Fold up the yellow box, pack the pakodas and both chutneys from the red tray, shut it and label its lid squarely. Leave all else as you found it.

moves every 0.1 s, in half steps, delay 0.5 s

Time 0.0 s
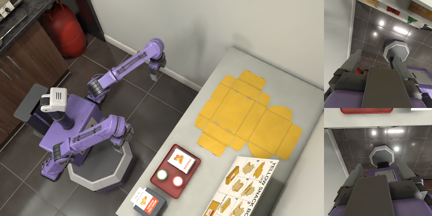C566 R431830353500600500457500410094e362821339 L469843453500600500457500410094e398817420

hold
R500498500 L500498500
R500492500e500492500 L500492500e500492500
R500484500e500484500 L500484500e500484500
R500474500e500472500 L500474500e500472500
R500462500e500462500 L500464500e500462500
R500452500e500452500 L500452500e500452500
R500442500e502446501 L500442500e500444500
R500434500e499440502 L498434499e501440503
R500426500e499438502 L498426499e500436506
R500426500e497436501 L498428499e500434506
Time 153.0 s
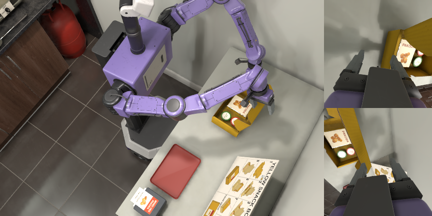C566 R587807378530593477573462443071e494780371 L595867439507594466440476423078e549760504

hold
R505504498
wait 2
R502508501 L502518501
R504514502502498501500 L502520501
R508530497503498503500
R509542495506498507500 L502522501
R489540511507500509500
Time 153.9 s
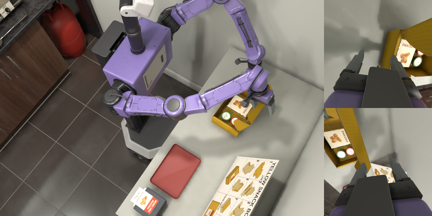C566 R588807377530593477573462443071e494780372 L595867439507594466440476423078e549760504

R463530532509500510500e493520460
R442524547507500509500e482520439
R434524551505500509500e483520441
R434528551506500507500
R436534550506500507500
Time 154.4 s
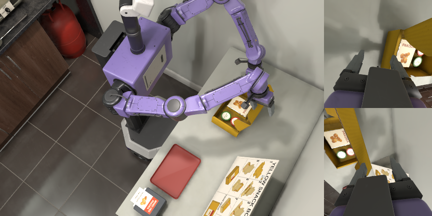C566 R588812377528594479574465443071e494782371 L595867439506594466440476423078e550760504

R436544550506500507500
R436556550505500509500e482518460
R436564550e488526467
R439570548505500509503
R446574541
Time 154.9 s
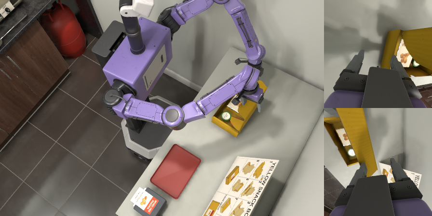C566 R576816387524596483576471442071e491785360 L595867439506594466440476423078e550761504

R456578534506500507500
R465580527506500507500e493536484
R471582523505500509500e496540490
R480582518505500509500e499546493
R488580513507500509493e499546497
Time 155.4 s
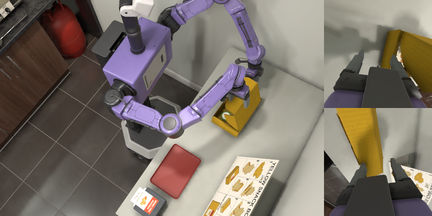C566 R564827396520597485577475441073e488790354 L595867439506594466440476423078e550760504

R494578508e500546500
R501568503505500509484
R509560495500500504500
R514556493496502498490
R516552492489504489490
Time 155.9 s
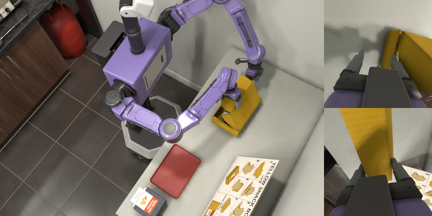C566 R558839400518598487577478440075e487795352 L595867439506594465440476423078e550761504

R518552492484506481490e497518497
R516552493479506476500e498520499
R510552496477508471500e499522502
R507558499474508468490e503522508
R504564500476506469490e504522510
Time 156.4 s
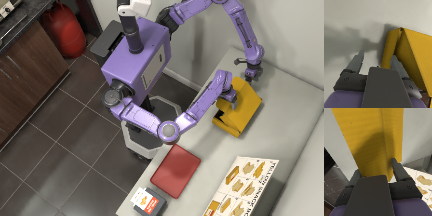C566 R555847402522597485578474443076e486800350 L595866438508594466441477422078e550760503

R503556503492506488490e504522510
R500544504510506513500e500520504
R500534506526506532500
R500530506533506542500
R496526509533506542505
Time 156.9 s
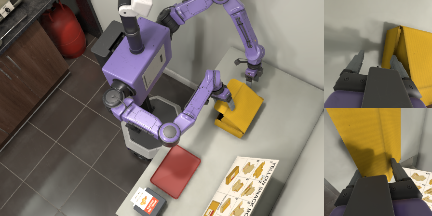C566 R555855403542586470569448449072e486803350 L595867438508594466441477422078e550760503

R497518507524504531500
hold
hold
L500522504
hold
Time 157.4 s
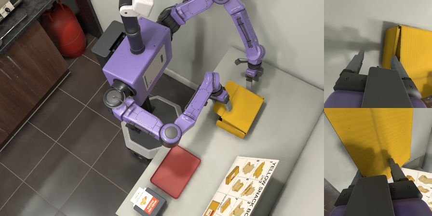C566 R553861404529593478574463444065e486806350 L595867438507594466441476423078e550760504

R504502500500500500500 L504504500500500500500
hold
hold
hold
hold
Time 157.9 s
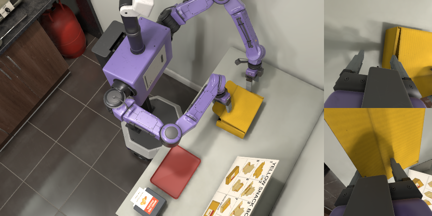C566 R552862405522596483576473441070e486806351 L595867438507594466441476423078e550760504

R510486502495498491500
R515470506487494479500
R517454511480492470500 L503506499
R520446515478490465492e508470508
R519442517476492464500e510472513
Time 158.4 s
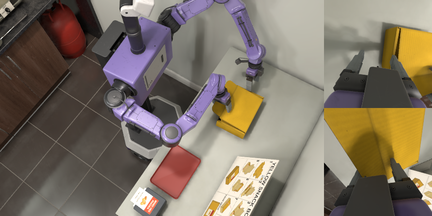C566 R552862405522596483576472441070e486806351 L595867439506593464441474423078e550761505

R520442515476492464484
R518444514476492464500
R516448513477492467480
R513458512481492473500
R511466509485494479500e505486509
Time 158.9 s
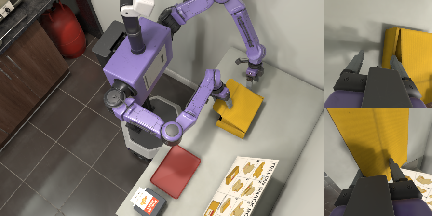C566 R555854407539588474572453449062e487801352 L596867438506593465441475423078e550760504

R508478506491496485500
hold
hold
R500500500500500500474
hold
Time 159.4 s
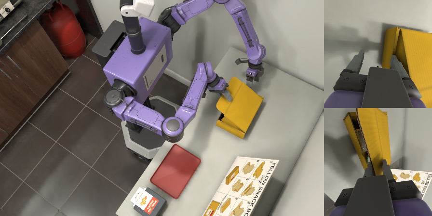C566 R557844409557574464562433461026e489796354 L596867438506593465441475423078e550760504

hold
R500502500
hold
hold
R490502503 L490506503
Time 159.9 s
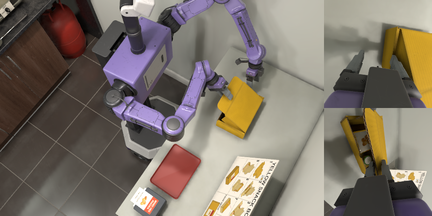C566 R558843410560571463560429462007e489796355 L596867438506593465441475423078e550760504

R479502504 L478508506
R462502508 L461508510
R448500511e496490494 L449508514
R445500512e496490494 L446508515
R452496511500500500500e497488497 L451508514
R479482504496500494500e499482502 L468508510
R504464495492500488500e500478504 L482508508
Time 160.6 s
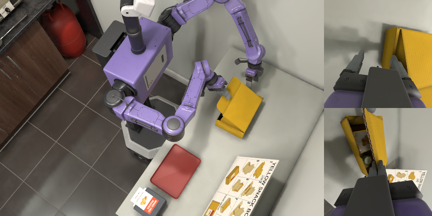C566 R556843410560571463560429462007e489795354 L594867439506593464441475423078e549759505

R528452485488500482500e500478504 L491512505
R540446477485500479500e499482502 L494518504
R547450474486500477500 L496522505
R552454469484500476500 L496526505
R557458467484500476500 L496528505
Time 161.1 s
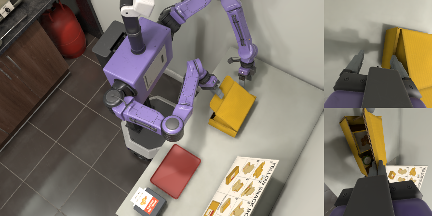C566 R549842412561570462559428463007e488793354 L586867440507593464441475423078e546756506

R562464465484500476500e497494497
R565472462484500476500e499502497
R566478460484502476500e502508501
R569486459486502477500
R569492459485502479500
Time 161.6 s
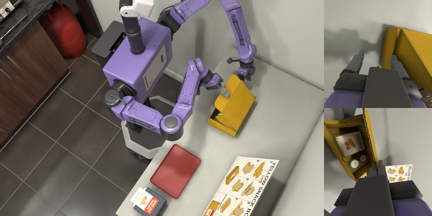C566 R556831407571555456547417470007e488789353 L585867440507593463442473423078e547756507

R571500458485502479500
R571506458483502478500e508512512
R573514459483502478500
R573520459485504479500
R571528458485502479500
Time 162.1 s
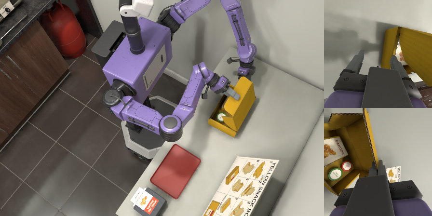C566 R568826399579539452533408479007e487789353 L585867440507592462442472423078e547756507

R571536460487502479500 L498524506
R568542461487502479500
R562544465490502483523e516534528
R540530477500502500500e507514514
R514506493511502520532e499492497
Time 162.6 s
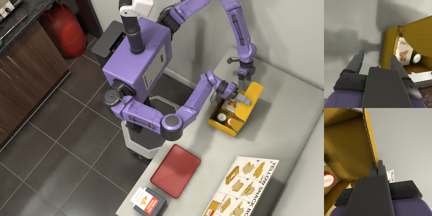C566 R579827392583522449519402488007e488790354 L585867440506592462442472423078e547757508

R487482510522502535500e487466479
R467468521527500544520e483456473
R455464531529500546500e479454472
R448458537530498547500e481456477
R439454542530500549500e482458482
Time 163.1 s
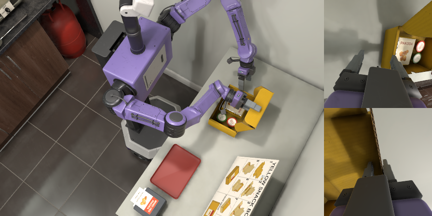C566 R590832386584512447510401494051e491794358 L585867440506592462442472423079e547757508

R435446542530500549500e485456489
R435442542530500549500e485454494
R444436537530500547500e489458500
R464430524529500546500
R490428509529500546500
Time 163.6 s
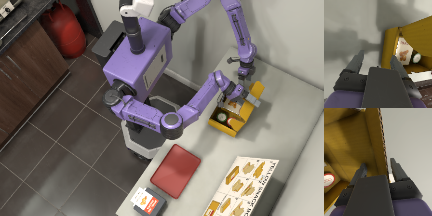C566 R583826390577541452534409478071e488787355 L585867440506592462442472423078e547757508

R522440489527500546500
R545456475527500546500
R562478465527500544500e530512558
R566494460526500541500
R552504469520500530500
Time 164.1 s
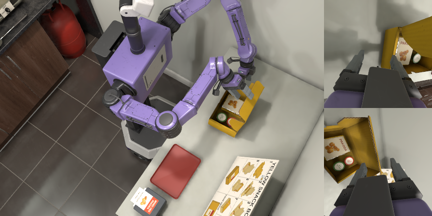C566 R571813397558573464562432461071e485777354 L585867440506592462442472423078e547757508

hold
R515506491506500507500
hold
hold
hold
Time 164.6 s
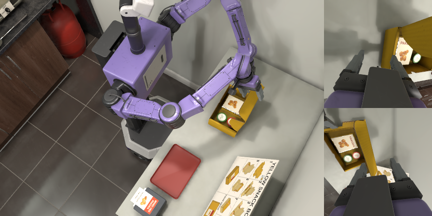C566 R581807392534591478577460451071e491777365 L585867440506592462442472423078e547757508

hold
hold
L496510505
L496496505
L491486507
L485482509
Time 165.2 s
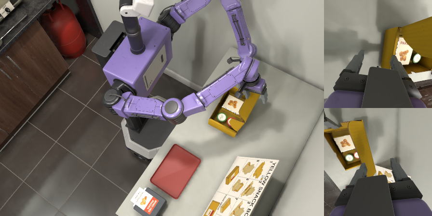C566 R582807391531593481578463450071e492778367 L585867440506592462442472423078e547757508

L478484512
R497500501500500500490 L474492515
R507514503501500503500 L479508513
R516530504502500505496 L487524510
R523546503504500510500 L494536504
R518552499507500514500 L499540502
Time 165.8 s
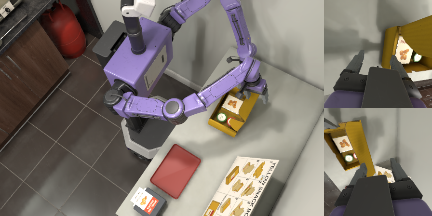C566 R583808390531593481579463450071e492778367 L584865442506593465441475423077e544753506

R496550509510500517500 L499534502
R470548520513500521500
R441552538519500527500e500522474
R419558551522500535500e494530463
R407570557525500539500e496534462
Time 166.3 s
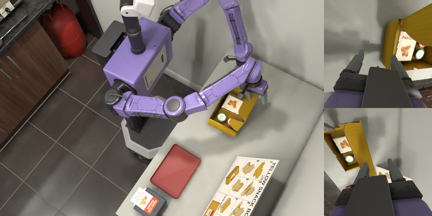C566 R584812391528594482580466450056e493779370 L581867443507593465441475423078e544752506

R409578558523500538497e494540463
R419582551515500526500e492540458
R432576544506500511500
R454556529500500500500
R476534516
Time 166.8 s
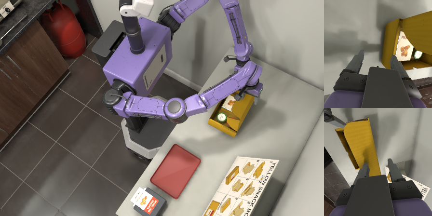C566 R576821397513599492584485447056e494783369 L581867443506592462442472424078e545755510

hold
hold
hold
hold
R494524504492498488500
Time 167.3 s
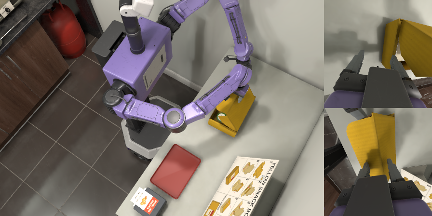C566 R561834406501600499585498447053e492790361 L581867443505592461442472424078e545755510

R483542510485498474500
R480556511478498465500e483520463
R486558507477498462500e485526468
R495556502481498468500
R503554499485498474500
R506552496486500477500
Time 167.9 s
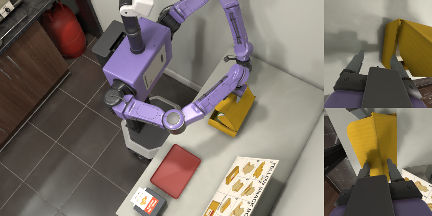C566 R560836407504600497585495447053e491791358 L581867443505592461442472424078e545755510

R506550496487500479500
R506538496
hold
R509512495497500497500
hold
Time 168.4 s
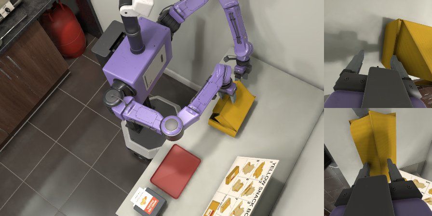C566 R557845409525596485582471450053e489795354 L581867443506592461442472424078e545755510

hold
hold
R503518497496500494494e500512500 Le503492462
R500530500491500485492e500518500
R495546502483500473500e501520503 Le501496466
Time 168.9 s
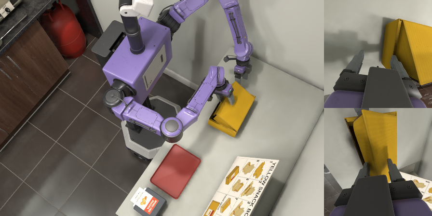C566 R557851409533592480579461452054e488797353 L581867443506592461442472424078e545755510

R494552504480500470500e502520505
R491546505491500485500
R491534505505500509506
R491526507518500529500
R491520507524500540518e498518499
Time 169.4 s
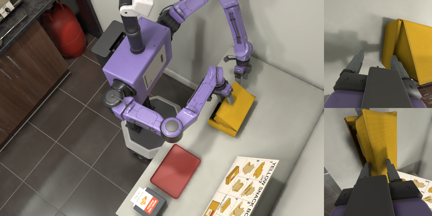C566 R556852409535591478578459452046e488798353 L581867443506592461442472424078e545755510

R485520509526500543500
R481520514526500541508
R479528513522500535500
R482530512517500527500
R489534506510500517500
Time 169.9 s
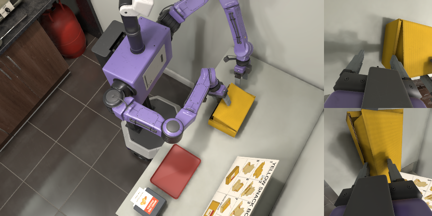C566 R554860411541588475575452454053e488800353 L581867443506592462442472424078e546755510

R494534504
R500528500e500520504
R503514499 L499522502
R500480494 L499494502
R497450490501500503460 L499462502
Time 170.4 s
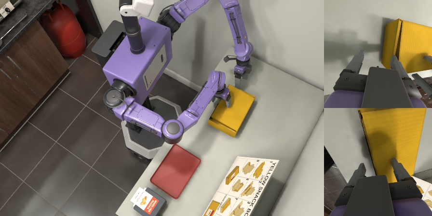C566 R550863413518598489583479449079e488804354 L581867443505592462442472424078e546755510

R497420486501500503460e495456485 L499428502
R493408486500500500460e495448485 L498402499
R491428490e496464490 L496418500
R493458497 L497452501
L500482500
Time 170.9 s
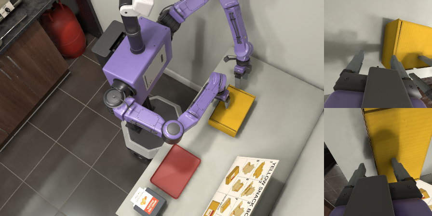C566 R549866413514599491584484448078e488805353 L581867443505593462442472423078e544754509

hold
hold
hold
hold
R498500499
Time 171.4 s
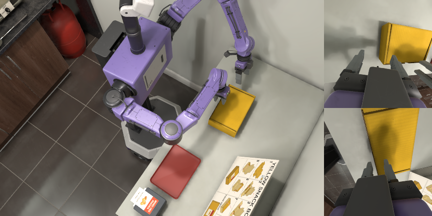C566 R548853411514599492584484448034e487798351 L580854443507594465441476423077e538746510

hold
hold
hold
hold
R497498501 L497498501
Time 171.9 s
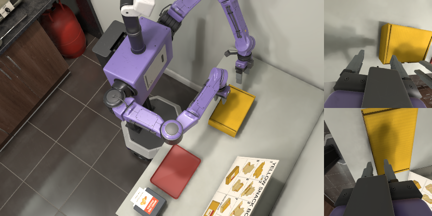C566 R548853411514599492584484448034e487798351 L581853443507594466441476423077e538746510

R497498501 L494496504
hold
hold
hold
L500500500
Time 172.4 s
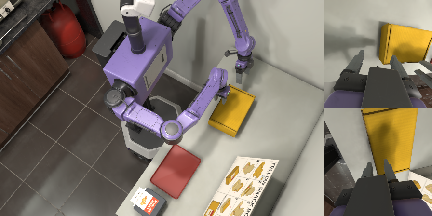C566 R548853411514599492584484448034e487798351 L581853443507594466441476423077e538746510

hold
hold
B500500496
B500500483
R498500499 B500500464
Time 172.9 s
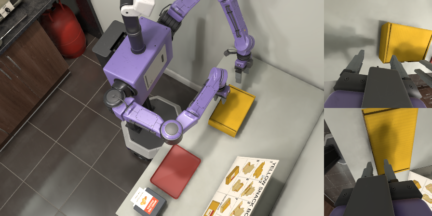C566 R548852411514599492584484448034e487798351 L580853444507594466441476423077e537745511

L500500496 B500500447
R496500494 L499500493 B500500440
B500500444
B500500457
B500500477
R502500505
L501500507
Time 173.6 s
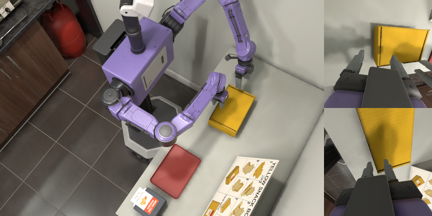C566 R543852400513599490578484440034e474797346 L579853429503594465433476430077e544745498

hold
hold
hold
R500500500
hold
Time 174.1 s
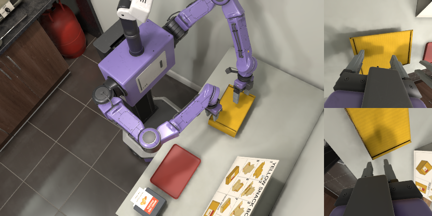C566 R536852389512599489571484432034e464797344 L575853414500594465426476437077e547745489

hold
hold
hold
R483500458e472508473 L504498495503514497460e501514503
R467500417e443514449 L510496491507528494460
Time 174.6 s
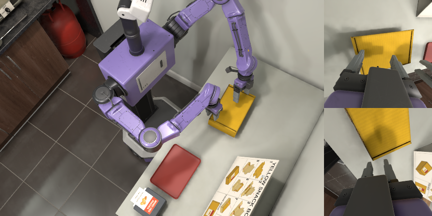C566 R537852390512599489572484432034e465797344 L575853415500594465426476437077e547745490

R453500379498498495500e408516423 L515494489510540491460
R444500362497496490500e390520420 L517494485511546489460
R439500360496492483500e372524421 L517494485512548487462
R434500365494490478500e360528430 L517492485512548487500
R427500368492490477500e349532440 L518494488511546489500
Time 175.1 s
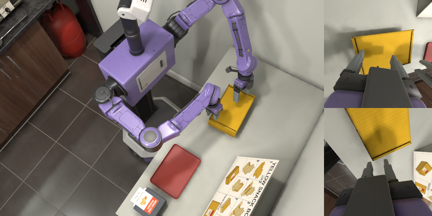C566 R536853388512599489572484432034e462798341 L576853415499594465425477439064e547747490

R420500374493490475500 L518494488513546490500
R409500378493490475500 L516496487513548490500
R402502386493488475500 L516494487511548489500
R393500393493488475500e312506499 L516494487512548487500
R388500400493490475500e305502517 L516494487512546487500
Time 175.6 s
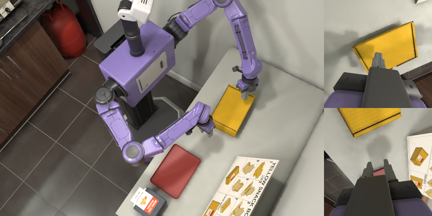C566 R527852365519597488572478435034e444802329 L579852413497596472410485460000e550750488

R381500406493490475500 L518494488512546487500
R377500410491490475500 L519494486511546489500
R372500417491490475500 L519494486511548489500
R369500424491490475500 L518494488511548489500
R365500434493488475500 L516494487511548489500
